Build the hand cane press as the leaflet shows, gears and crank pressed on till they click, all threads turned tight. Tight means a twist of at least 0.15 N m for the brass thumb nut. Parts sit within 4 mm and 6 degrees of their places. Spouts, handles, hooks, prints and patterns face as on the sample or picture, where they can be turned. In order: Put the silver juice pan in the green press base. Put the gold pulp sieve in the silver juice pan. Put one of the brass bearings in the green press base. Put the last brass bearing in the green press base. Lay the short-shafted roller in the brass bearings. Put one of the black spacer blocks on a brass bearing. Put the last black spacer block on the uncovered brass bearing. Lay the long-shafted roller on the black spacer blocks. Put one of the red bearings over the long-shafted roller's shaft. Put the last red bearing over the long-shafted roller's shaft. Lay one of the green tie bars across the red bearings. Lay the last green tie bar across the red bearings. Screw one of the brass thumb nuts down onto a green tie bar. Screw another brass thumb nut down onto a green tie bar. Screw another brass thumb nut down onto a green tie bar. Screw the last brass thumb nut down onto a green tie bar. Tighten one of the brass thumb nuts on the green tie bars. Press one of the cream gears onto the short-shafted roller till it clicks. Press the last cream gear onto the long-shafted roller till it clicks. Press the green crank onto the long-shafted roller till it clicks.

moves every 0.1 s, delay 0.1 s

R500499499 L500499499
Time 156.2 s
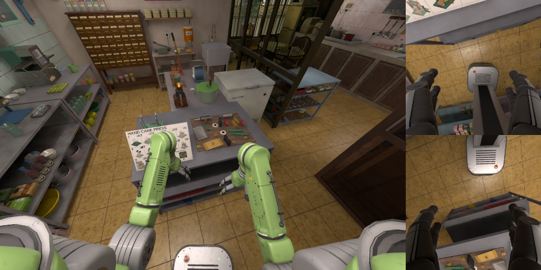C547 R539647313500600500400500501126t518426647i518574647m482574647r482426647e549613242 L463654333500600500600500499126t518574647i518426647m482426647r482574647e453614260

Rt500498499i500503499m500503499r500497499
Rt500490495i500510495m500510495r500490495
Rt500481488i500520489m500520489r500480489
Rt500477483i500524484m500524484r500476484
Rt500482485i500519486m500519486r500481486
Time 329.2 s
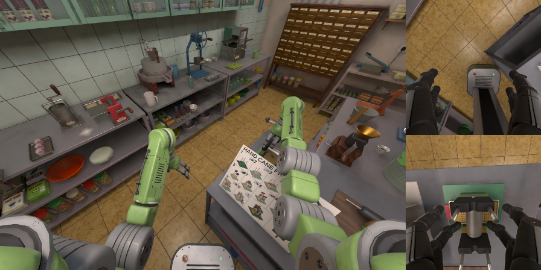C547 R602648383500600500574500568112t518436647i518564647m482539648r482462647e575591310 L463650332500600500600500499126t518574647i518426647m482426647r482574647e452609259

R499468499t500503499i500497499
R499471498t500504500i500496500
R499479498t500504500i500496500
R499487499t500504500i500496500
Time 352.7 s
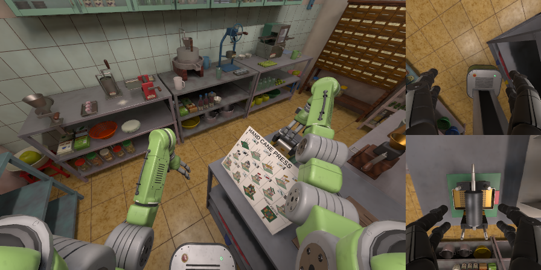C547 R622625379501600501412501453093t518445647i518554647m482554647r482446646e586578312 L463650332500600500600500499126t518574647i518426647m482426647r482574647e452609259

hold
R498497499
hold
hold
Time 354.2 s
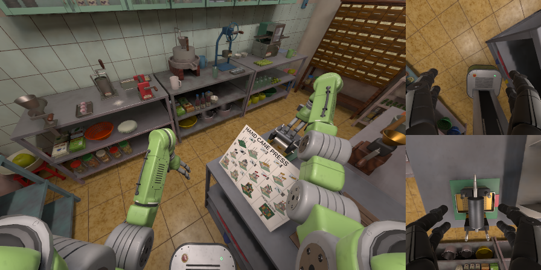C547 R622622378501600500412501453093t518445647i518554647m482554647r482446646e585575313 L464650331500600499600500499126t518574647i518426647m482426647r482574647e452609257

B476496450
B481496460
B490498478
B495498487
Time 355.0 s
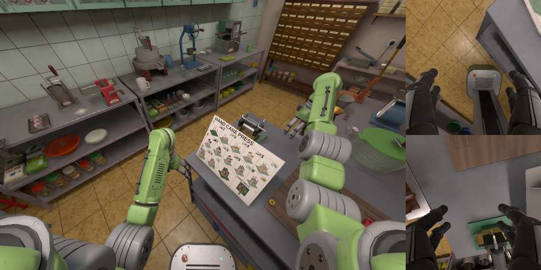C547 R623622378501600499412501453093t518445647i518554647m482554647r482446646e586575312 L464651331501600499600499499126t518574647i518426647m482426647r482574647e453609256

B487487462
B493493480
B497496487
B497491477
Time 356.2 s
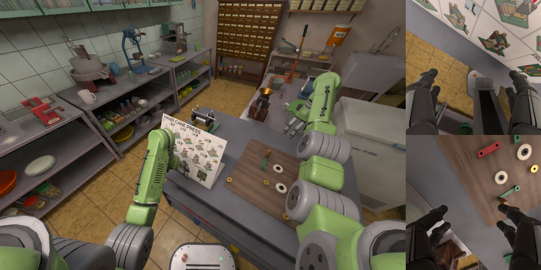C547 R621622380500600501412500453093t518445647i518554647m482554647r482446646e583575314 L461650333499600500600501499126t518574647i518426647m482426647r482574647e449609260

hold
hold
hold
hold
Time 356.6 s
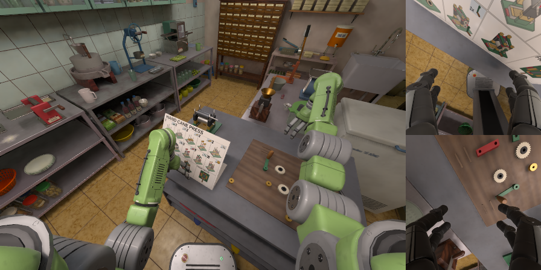C547 R622622379501600500412501453093t518445647i518554647m482554647r482446646e586575312 L463650332500600500600500499126t518574647i518426647m482426647r482574647e452609259

hold
hold
R500499495500501500500
R504500489500502500500
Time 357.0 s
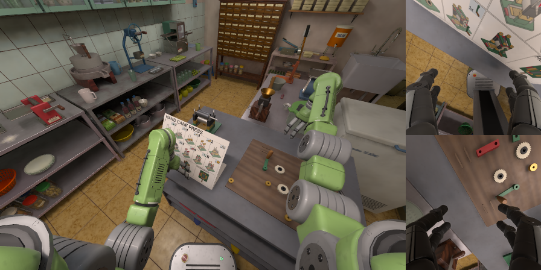C547 R622622379501600500412501453093t518445647i518554647m482554647r482446646e586575312 L463650332500600500600500499126t518574647i518426647m482426647r482574647e453609259

R508501482500507500500
R511502475500514500500
R512505469500524500500
R514508465500532500500
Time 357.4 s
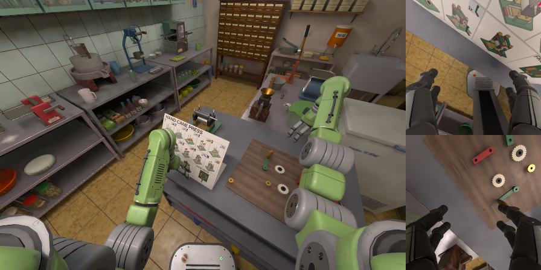C547 R626623371501600500406501467093t518445647i518554647m482554647r482446646e587578308 L463650332500600500600500499126t518574647i518426647m482426647r482574647e452609259

R514510466500535500500
R513512468500536500500
R513513470500537501500
R512513471499538501500
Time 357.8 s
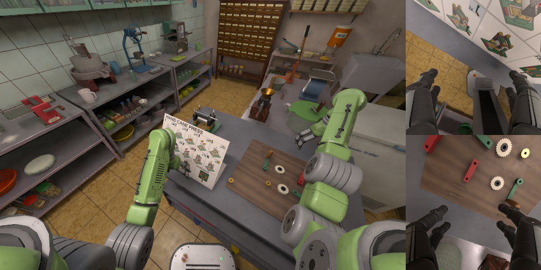C547 R633628357501600501402501520093t518445647i518554647m482554647r482446646e588583297 L463650332500600500600500499126t518574647i518426647m482426647r482574647e452609259

R511512473499538500500
R511513473500537500500
R511513474500537500500e501510484
R511513474500537500500e502511486
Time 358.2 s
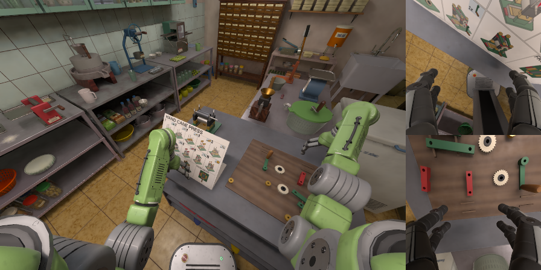C547 R638634346500600500428500569093t518445647i518554647m482554647r482446646e588586289 L463650332500600500600500499126t518574647i518426647m482426647r482574647e452609259

R511513474500537500500e502512486
R510514474500537500500e501510486
R511513474500537500500e501508486
R511513474500537500500
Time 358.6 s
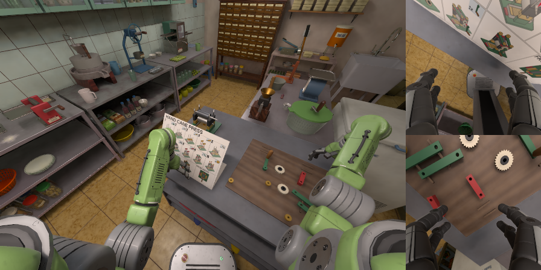C547 R643639336500600500469500595093t518445647i518554647m482554647r482446646e588591283 L463650333500600500600500499126t518574647i518426647m482426647r482574647e452609259

R511513473500538500500
R512513472500537500500e502509486
R513512470500537500500e502511486
R513512468500537500500e502508485
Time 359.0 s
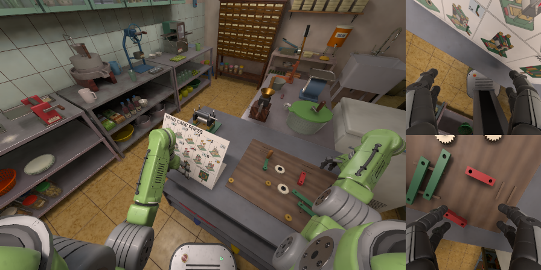C547 R649646323500600500531500595093t518445647i518554647m482554647r482446646e589593276 L463649333500600500600500499126t518574647i518426647m482426647r482574647e452609260

R514511466500536500500e502504485
R515510464500533500500e503503485
R514506467500525500500e503503487
R511504473500515500500
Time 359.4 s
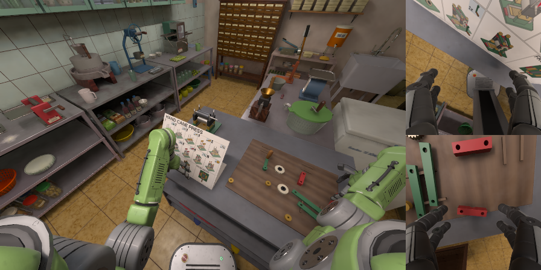C547 R655650311500600500571500571093t518445647i518554647m482554647r482446646e590596269 L463650333500600500600500499126t518574647i518426647m482426647r482574647e452610260

R508501481500507499500
R504499488
R501499494
hold
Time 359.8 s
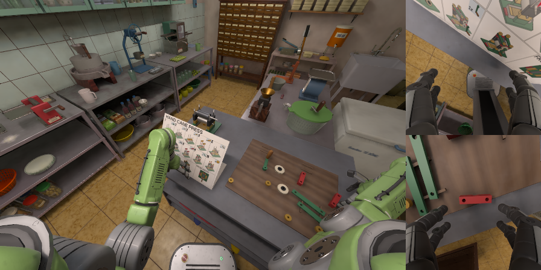C547 R659652302500600501580499559093t518445647i518554647m482554647r482446646e591597266 L463650333500600500600500499126t518574647i518426647m482426647r482574647e452610260

hold
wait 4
R499499500
hold
R499499500
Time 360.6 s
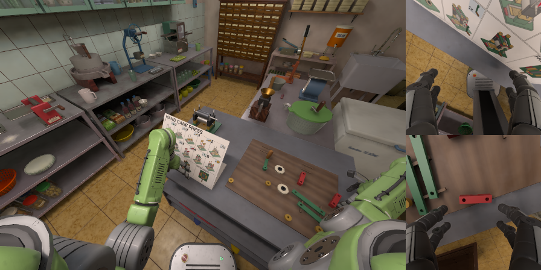C547 R659652302501600500580499560093t518445647i518554647m482554647r482446646e591597266 L463650333500600500600500499126t518574647i518426647m482426647r482574647e452610260

hold
hold
R500503500
R500508501500499500500
R500515503500499501500
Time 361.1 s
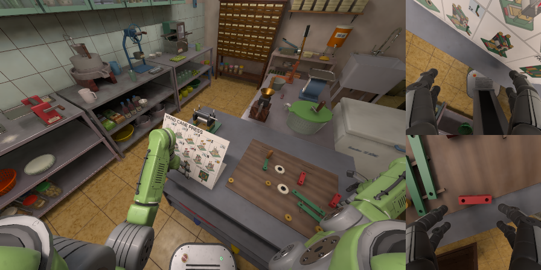C547 R659653303500600500580499560093t518445647i518554647m482554647r482446646e591597266 L463650333500600500600500499126t518574647i518426647m482426647r482574647e452610260

R501520503
R501521502
R500519500
R499515499
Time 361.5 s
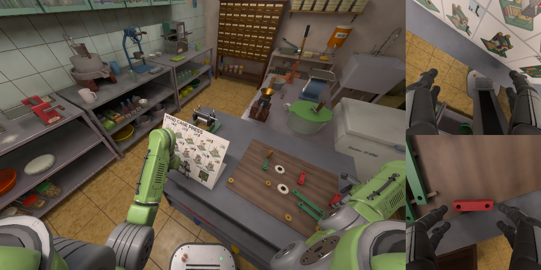C547 R660662304499600500580501560093t518445647i518554647m482554647r482446646e592600267 L463650333500600500600500499126t518574647i518426647m482426647r482574647e452610260

R498510499
R498504499
hold
R500499499
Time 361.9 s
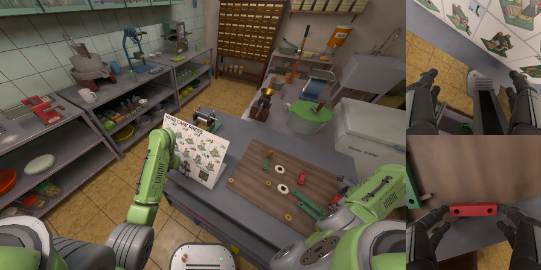C547 R659666304500600500580500560093t518445647i518554647m482554647r482446646e592603267 L463650333500600500600500499126t518574647i518426647m482426647r482574647e452610260

hold
Rt500506500i500498500m500497500r500503500
Rt500508500i500496500m500495500r500506500
Rt500506500i500496500m500495500
Rt500502500i500496500m500495500r500506500
Ri500495500m500495500r500506500
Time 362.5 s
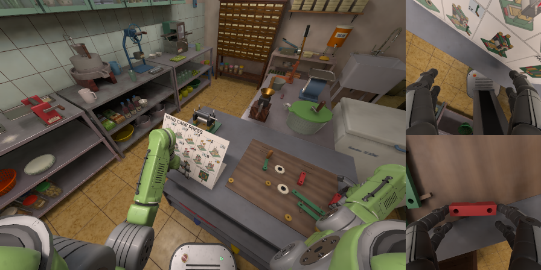C547 R660666304500600500580500560083t518452647i518551647m482550647r482451646e592603267 L463650333500600500600500499126t518574647i518426647m482426647r482574647e452610260

Rm500495500r500505500
Rt500502500i500495500m500495500r500505500
Rt500503500i500501500m500495500r500505500
Rt500499500i500501500m500495500r500505500
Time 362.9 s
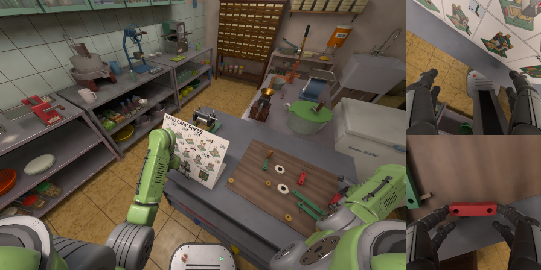C547 R660666304500600500580500560080t518452647i518547647m482545647r482456646e592603267 L463650333500600500600500499126t518574647i518426647m482426647r482574647e452610260

Rm500495500r500505500
Rm500495500r500505500
Rm500495500r500505500
Rm500495500r500505500
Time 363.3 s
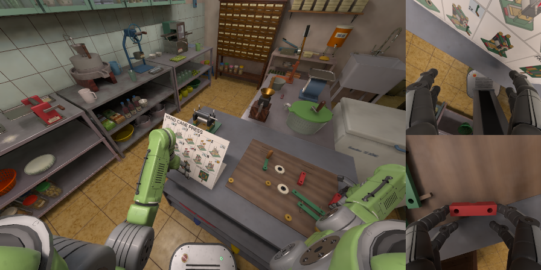C547 R660666304500600500580500560081t518451647i518548647m482539647r482462646e592603267 L463650333500600500600500499126t518574647i518426647m482426647r482574647e452610260

Rm500495500r500505500
Rm500495500r500505500
Rm500495500r500505500
Rm500495500r500505500
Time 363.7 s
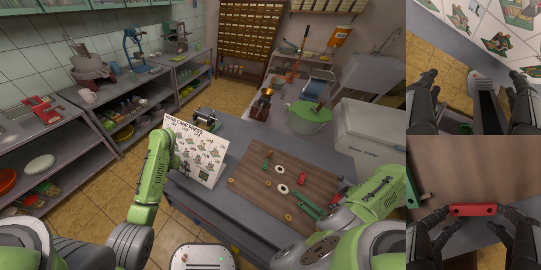C547 R660666304500600500580500560081t518451647i518548647m482534647r482467646e592603267 L463650333500600500600500499126t518574647i518426647m482426647r482574647e452610260

Rm500495500r500505500
Rm500495500r500505500
Rm500495500r500505500
Rm500495500r500505500
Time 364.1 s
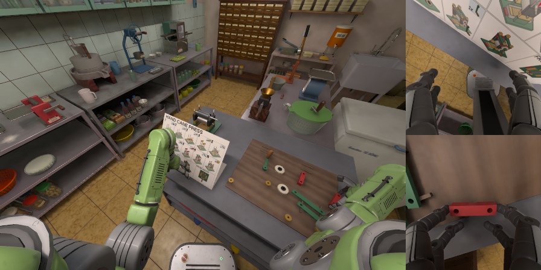C547 R660666304500600500580500560081t518451647i518548647m482527647r482474646e592603267 L463650333500600500600500499126t518574647i518426647m482426647r482574647e452610260

Rm500495500r500505500
Rm500495500r500504500
Rm500495500r500505500
Rm500495500r500504500
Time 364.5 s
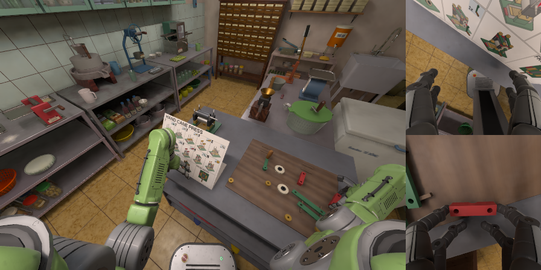C547 R660666304500600500580500560081t518451647i518548647m482521647r482480646e592603267 L463650333500600500600500499126t518574647i518426647m482426647r482574647e452610260

Rm500495500r500505500
Rm500495500r500505500
Rm500495500r500505500
Rm500495500r500505500
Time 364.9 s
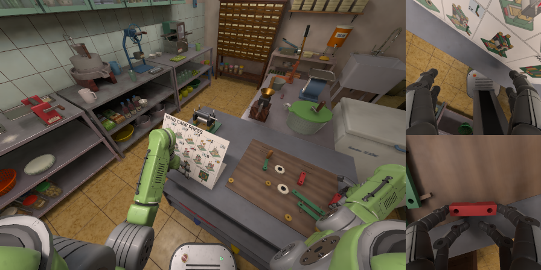C547 R660666304500600500580500560081t518451647i518548647m482515647r482485646e592603267 L463650333500600500600500499126t518574647i518426647m482426647r482574647e452610260

Rm500495500r500505500
Rm500495500r500505500
Rm500495500r500505500
Rm500495500r500505500
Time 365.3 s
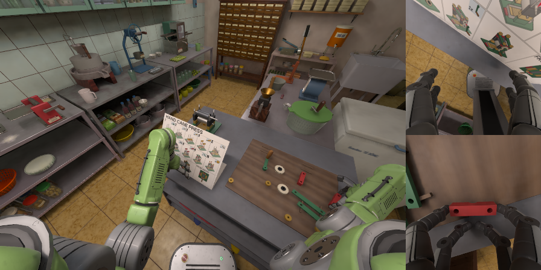C547 R660666304500600500580500560081t518451647i518548647m482509647r482491647e592603267 L463650333500600500600500499126t518574647i518426647m482426647r482574647e452610260

Rt500516499i500479498m500483491r500517491
Rt500503500i500498500m500497500r500503500
Rt500506500i500492500m500491497r500508497
Rt500520498i500471496m500474485r500525485
Rt500534493i500451486m500460469r500540469
R499498499t500539490i500446481m500456463r500543463
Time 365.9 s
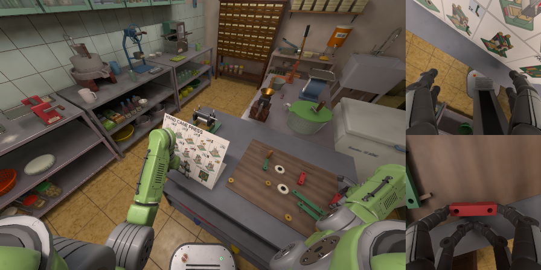C547 R660666304500600500580500560075t518455647i518545647m482505646r482495646e592603267 L463650333500600500600500499126t518574647i518426647m482426647r482574647e452610260

R499495499i500446481r500544464
R498490500m500456464
R496482502500499500500t500538490
R492477507
R482481517
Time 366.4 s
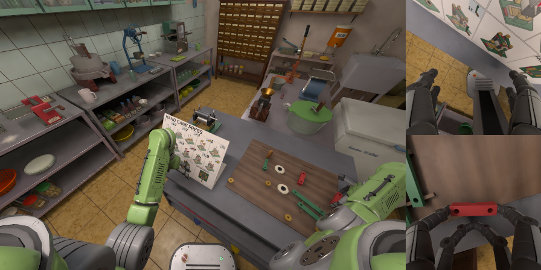C547 R659662304500600500579500561074t518456646i518546647m482505646r482496646e591601267 L463650333500600500600500499126t518574647i518426647m482426647r482574647e452610260

R471488528500499500500
R464490535500497500500
R461487539500496500500
R460484540500495500500
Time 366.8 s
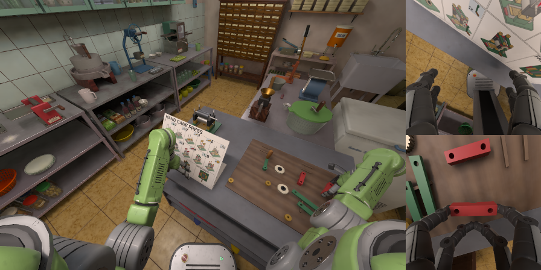C547 R648656316500600500578500563074t518456646i518546647m482505646r482496646e586599270 L463650333500600500600500499126t518574647i518426647m482426647r482574647e452610260

R460481539500495501500e487497516
R460479538500495501500e489496517
R461478538501495501500e489491518
R462475538501494500500e490489520
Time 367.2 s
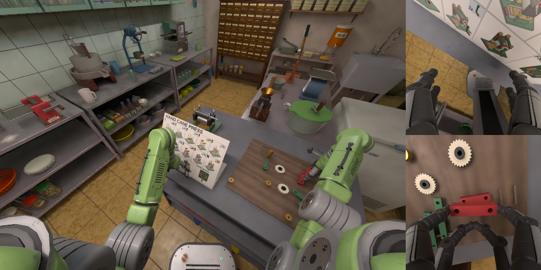C547 R631649333500600499573501568074t518456646i518546647m482505646r482496646e579596277 L463649333500600500600500499126t518574647i518426647m482426647r482574647e452609260

R461475538500494500500e491489522
R461475538500494501500e491486523
R461475538501494501500e491486524
R462475538501494500500e491487526
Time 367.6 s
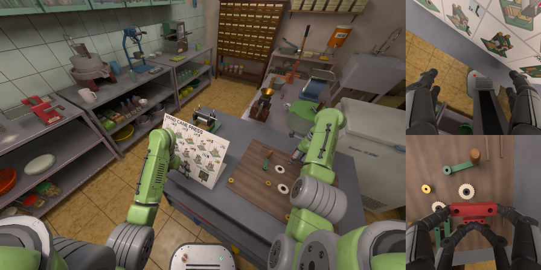C547 R615639350500600499567501574074t518456646i518546647m482505646r482496646e575591286 L463650333500600500600500499126t518574647i518426647m482426647r482574647e452610259

R461475538501495500500e490485528
R461476538501495500500e490484528
R461478538501495500500e489484530
R460480539501495501500e488483531
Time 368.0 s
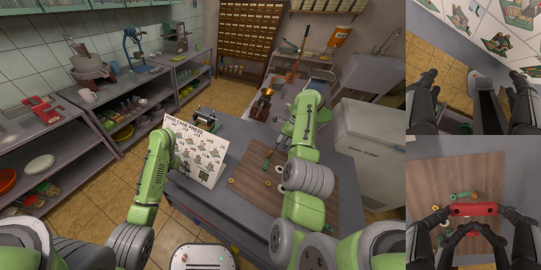C547 R598630366500600499561500580074t518456646i518546647m482505646r482496646e570585297 L463650332500600500600500499126t518574647i518426647m482426647r482574647e452610259

R460482539501495501500e487484532
R463486536501496500500e487485530
R467490532501497500500e487485526
R473493526e489488522 Le500499502
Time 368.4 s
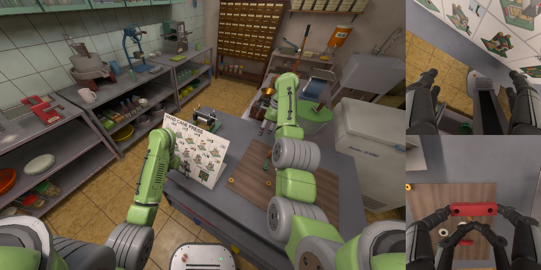C547 R582622383500600499555501584074t518456646i518546647m482505646r482496646e565577310 L463649332500600500600500499126t518574647i518426647m482426647r482574647e453609259

R479496519
R486497512501500500500
R491498507
R497498503
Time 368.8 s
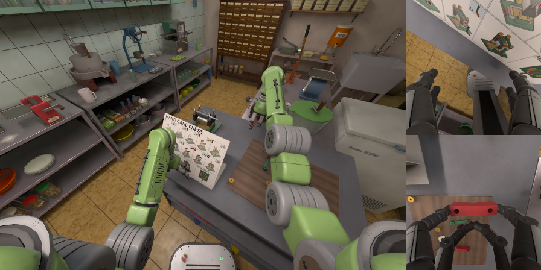C547 R573620392500600499554501584074t518456646i518546647m482505646r482496646e561572318 L463649332500600500600500499126t518574647i518426647m482426647r482574647e453609259

hold
hold
hold
hold
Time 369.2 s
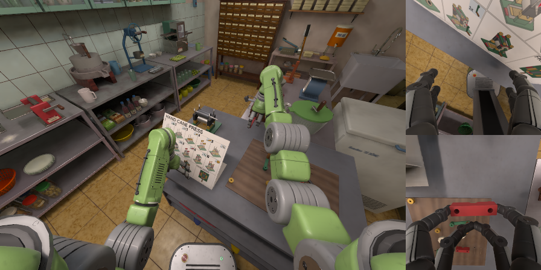C547 R572620394500600500554500584074t518456646i518546647m482505646r482496646e560572319 L463649332500600500600500499126t518574647i518426647m482426647r482574647e452609259

R499499498
B501502500
B506510500
B513521500
B520533500
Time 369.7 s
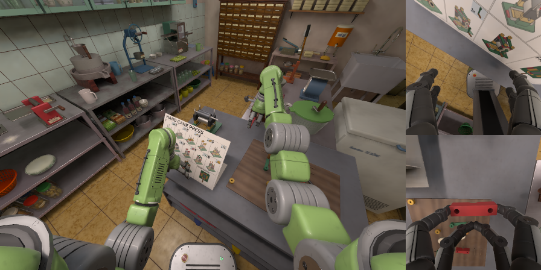C547 R571620394499600500554500584074t518456646i518546647m482505646r482496646e559572319 L462649333499600500600501499126t518574647i518426647m482426647r482574647e452609260

B526542500
B530549500
B532553500
B533554500
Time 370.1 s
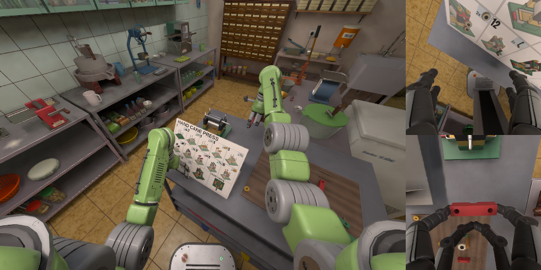C547 R571620394500600500554500584074t518456646i518546647m482505646r482496646e563572317 L463650332500600500600500499126t518574647i518426647m482426647r482574647e455609257

B532553500
B530549500
L501499498 B527543500
B522536500
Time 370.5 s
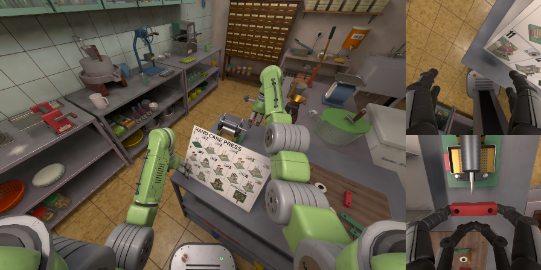C547 R572620394500600500554500584074t518456646i518546647m482505646r482496646e563572317 L464649332500600500600500499126t518574647i518426647m482426647r482574647e456609257

B516527500
B509515500
hold
hold
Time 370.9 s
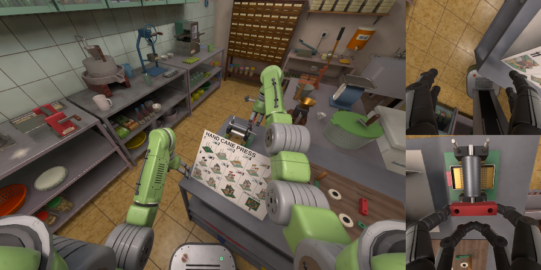C547 R572620393501600500554500584074t518456646i518546647m482505646r482496646e562572317 L464650331501600500600499499126t518574647i518426647m482426647r482574647e455609257

hold
hold
hold
hold
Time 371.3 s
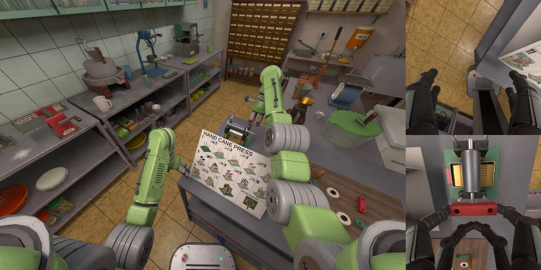C547 R571620394500600500554500584074t518456646i518546647m482505646r482496646e559572319 L463649332500600500600500499126t518574647i518426647m482426647r482574647e452609259

hold
hold
hold
hold
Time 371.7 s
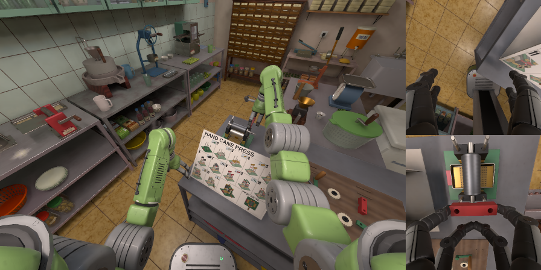C547 R572620394500600500554500584074t518456646i518546647m482505646r482496646e560572318 L463649332500600500600500499126t518574647i518426647m482426647r482574647e453609259

hold
hold
hold
hold
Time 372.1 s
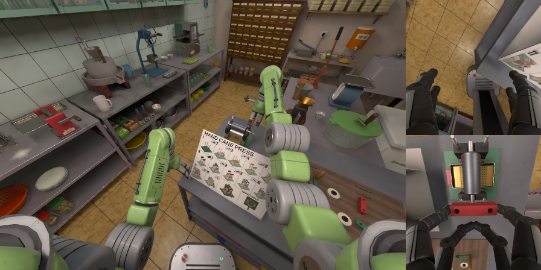C547 R571620394500600500554500584074t518456646i518546647m482505646r482496646e560572319 L463649332500600500600500499126t518574647i518426647m482426647r482574647e453609259

hold
hold
hold
hold
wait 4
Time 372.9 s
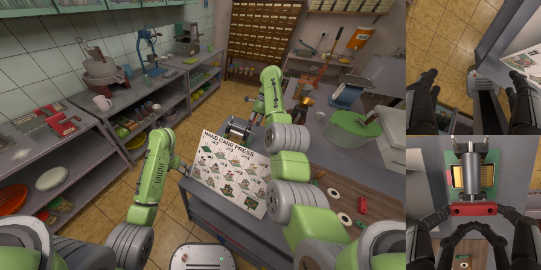C547 R571620394500600500554500584074t518456646i518546647m482505646r482496646e560572319 L463649332500600500600500499126t518574647i518426647m482426647r482574647e453609259

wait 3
R497500498
R495502498501500501500
R496503498
R498504498
R499504499
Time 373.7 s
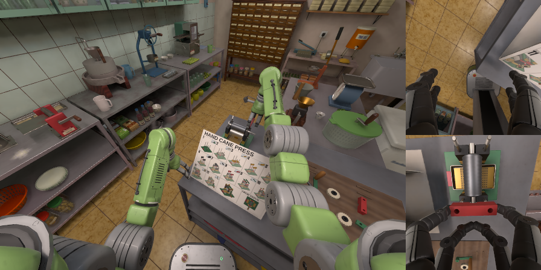C547 R570622394499600500554500584074t518456646i518546647m482505646r482496646e560573318 L463649332500600500600500499126t518574647i518426647m482426647r482574647e453609259

R499504499
R499503498
R499503498
R500502498
